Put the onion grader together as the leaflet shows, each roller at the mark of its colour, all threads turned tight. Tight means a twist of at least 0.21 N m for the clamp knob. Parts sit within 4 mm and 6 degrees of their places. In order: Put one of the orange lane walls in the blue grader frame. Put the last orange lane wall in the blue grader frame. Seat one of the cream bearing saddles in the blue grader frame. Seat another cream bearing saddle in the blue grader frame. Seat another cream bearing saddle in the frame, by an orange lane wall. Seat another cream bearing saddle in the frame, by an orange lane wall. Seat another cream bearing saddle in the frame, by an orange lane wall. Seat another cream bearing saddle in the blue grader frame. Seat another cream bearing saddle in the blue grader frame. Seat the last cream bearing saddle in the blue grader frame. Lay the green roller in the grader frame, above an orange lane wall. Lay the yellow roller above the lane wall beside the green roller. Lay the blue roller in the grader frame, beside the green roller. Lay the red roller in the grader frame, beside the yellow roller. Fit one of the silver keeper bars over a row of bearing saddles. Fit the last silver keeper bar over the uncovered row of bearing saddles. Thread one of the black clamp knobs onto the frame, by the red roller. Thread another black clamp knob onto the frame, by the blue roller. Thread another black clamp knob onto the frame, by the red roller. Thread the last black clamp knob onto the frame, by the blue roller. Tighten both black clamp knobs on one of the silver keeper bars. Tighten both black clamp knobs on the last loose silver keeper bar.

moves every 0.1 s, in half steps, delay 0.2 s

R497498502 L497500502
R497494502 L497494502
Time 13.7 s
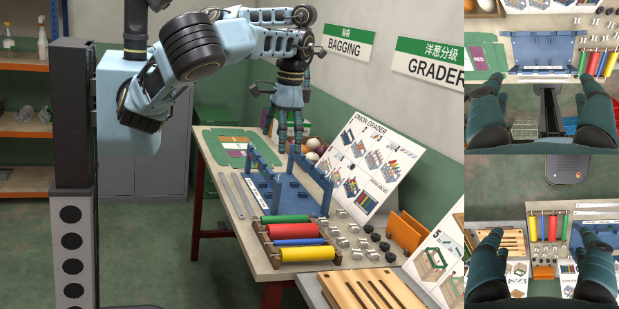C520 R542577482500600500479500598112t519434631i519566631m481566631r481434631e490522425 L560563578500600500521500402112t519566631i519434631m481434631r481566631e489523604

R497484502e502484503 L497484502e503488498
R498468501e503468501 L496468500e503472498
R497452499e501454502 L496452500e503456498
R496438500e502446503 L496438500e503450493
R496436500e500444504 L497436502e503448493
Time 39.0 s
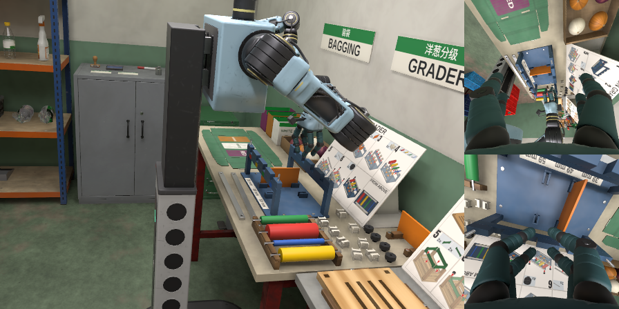C520 R582611569500600502444499583017t519483631i519517631m481517631r481483631e590567491 L564567649500592461600500500112t519566631i519434631m481434631r481566631e490540670

R623452395499436498500
R625460394499436498500
R626470393499436498500
R628480392497436499500
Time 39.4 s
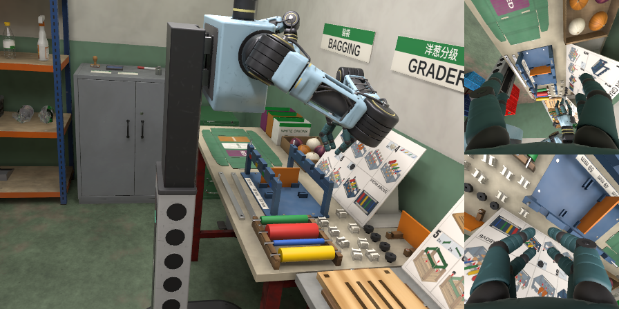C520 R602602553500600501419499558017t519483631i519517631m481517631r481483631e593558475 L563567649500592461600500500112t519566631i519434631m481434631r481566631e490540670

R628494392499434498500
R626510393499434498500
R623530395499436498500
R616550400499440498500
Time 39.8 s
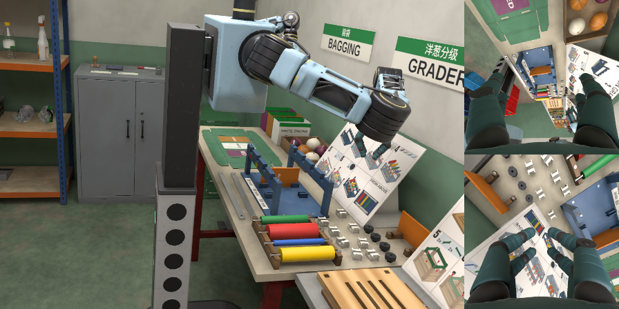C520 R623599535499600501403499525017t519483631i519517631m481517631r481483631e592552464 L563567649500592461600500500112t519566631i519434631m481434631r481566631e490540670

R604576410499446498500
R590598421499454498500
R567618438498464497500
R546626457498474497500
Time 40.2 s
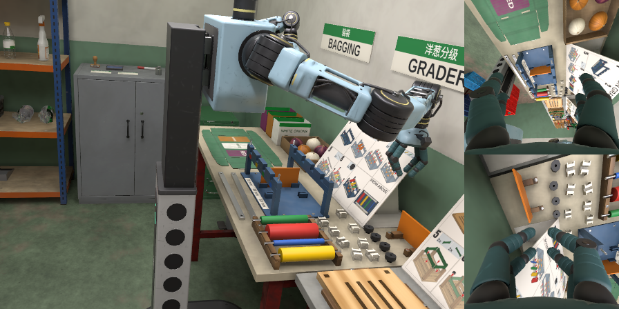C520 R642608520498600501400499492017t519483631i519517631m481517631r481483631e591553463 L564567649500592461600500500112t519566631i519434631m481434631r481566631e490540670

R524614475
R510592486
R503558493
R496530498501498497500
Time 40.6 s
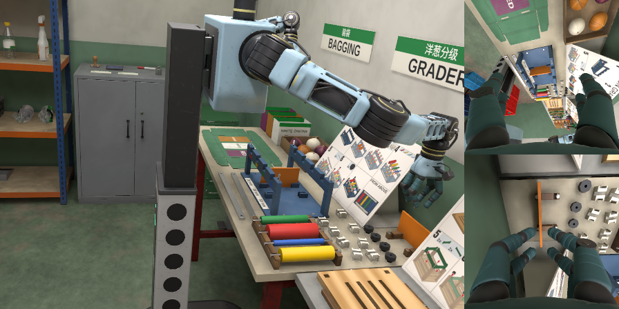C520 R651627513499600500402499478017t519483631i519517631m481517631r481483631e591558468 L564567649500592461600500500112t519566631i519434631m481434631r481566631e490540670

R497510499
hold
hold
hold
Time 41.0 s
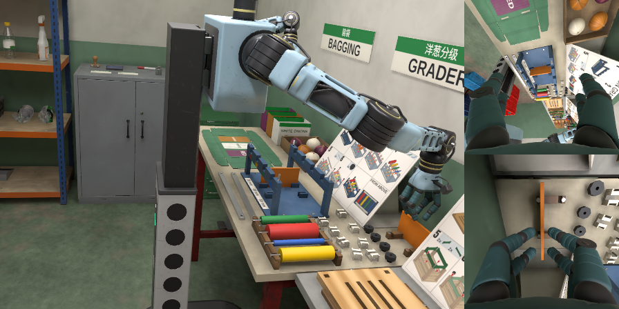C520 R651632512500600500403500477017t519483631i519517631m481517631r481483631e590560468 L563567649500592461600500500112t519566631i519434631m481434631r481566631e490540670

R497516499
R494532499
R494542499e498510515
R496542498501500497500
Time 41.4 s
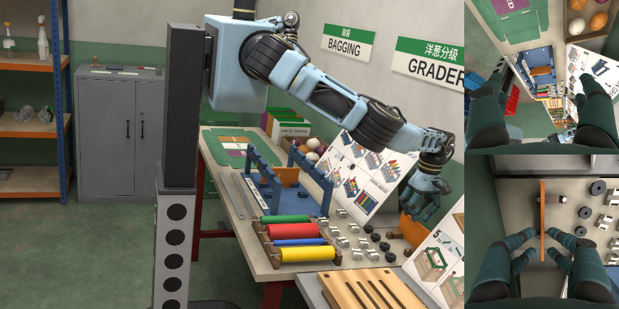C520 R651634512500600500403500477017t519483631i519517631m481517631r481483631e590561469 L563567649500592461600500500112t519566631i519434631m481434631r481566631e490540670

R498528497
hold
hold
hold
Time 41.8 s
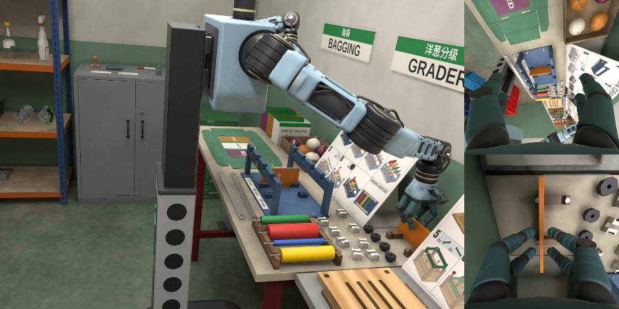C520 R650640512501600500403501477017t519483631i519517631m481517631r481483631e590562470 L564567649500592461600500500112t519566631i519434631m481434631r481566631e490540670

hold
Rt500506500i500495500m500495500r500505500
hold
Rt500506500m500495500r500505500
Rt500506500i500495500m500495500r500505500
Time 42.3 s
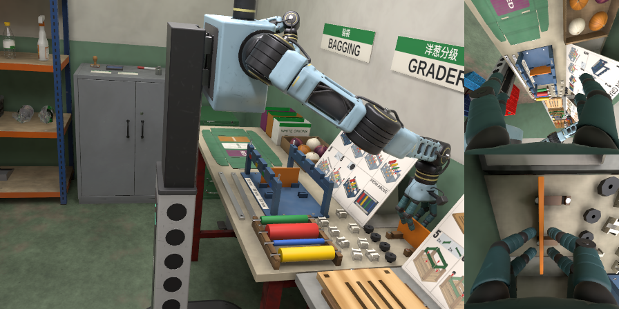C520 R650640512501600500403501477010t519487631i519514631m481514631r481486631e590562470 L564567649500592461600500500112t519566631i519434631m481434631r481566631e490540670

Rt500506500i500495500m500495500r500505500
Rt500506500i500495500m500495500r500505500
Rt500500499i500501500m500499500r500505500
Rt500507497i500491496m500491496r500507497
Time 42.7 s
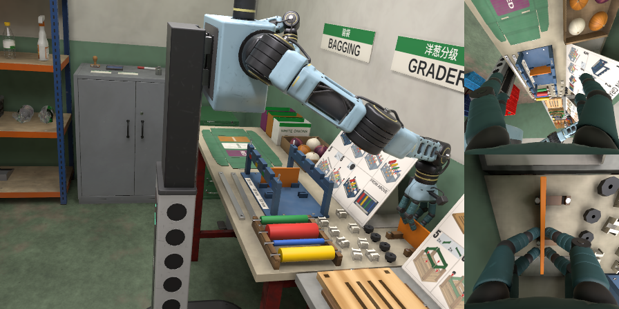C520 R650640512501600500403501477002t519492632i519511632m481510632r481491631e590562470 L563567649500592461600500500112t519566631i519434631m481434631r481566631e490540670

Rt500517491i500476487m500476487r500521488
Rt500525485i500464476m500464475r500533477
Rt500526482i500462472m500462471r500535473
Rt500526483m500463472r500534474
hold
Rt500525484
R497492499
R497482499
R499470498
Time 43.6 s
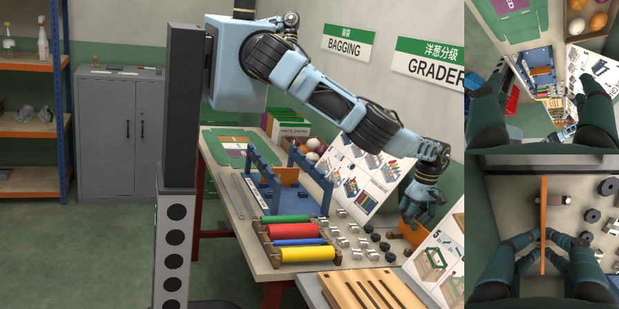C520 R650640512501600500403501477000t519494631i519509631m481509631r481493630e590562470 L564567649500592461600500500112t519566631i519434631m481434631r481566631e490540670

R499462498
R499442498
R499414498
R499384498
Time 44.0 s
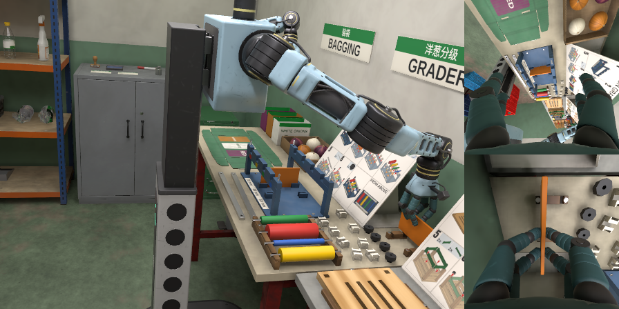C520 R650634512501600500403501477000t519494631i519509631m481509631r481493630e590560468 L563567649500592461600500500112t519566631i519434631m481434631r481566631e490540670

R499360498
R493354500498502501500
R486364504498506501500e512448485
R474384514497514502500
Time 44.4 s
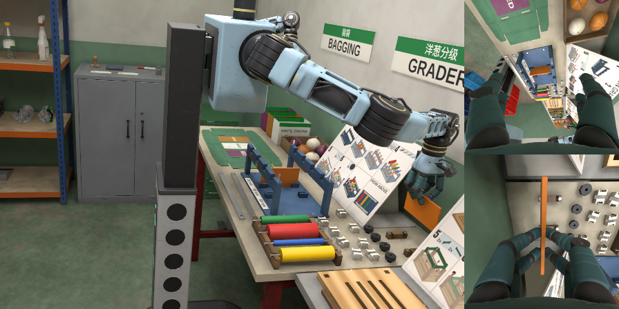C520 R650614512501600500403501477000t519494631i519509631m481509631r481493630e591553463 L564567649500592461600500500112t519566631i519434631m481434631r481566631e490540670

R458404527496522500500
R435420546493534500500
R414432562491546496500
R393442578488556496500
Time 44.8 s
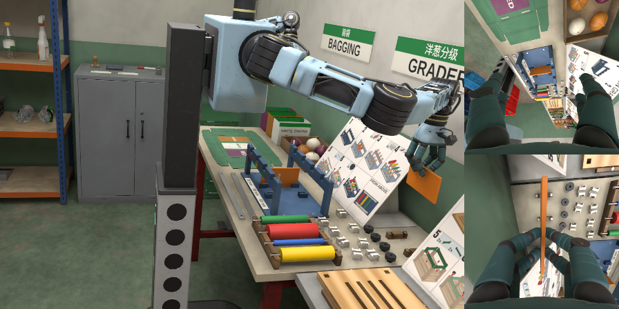C520 R645596517502600498401501488000t519494631i519509631m481509631r481493630e592547461 L564567649500592461600500500112t519566631i519434631m481434631r481566631e490540670

R378450587486566493500e519478540
R368462594485570491500e526456555
R363472597485574488500e529434567
R359486599485576488500e528422584
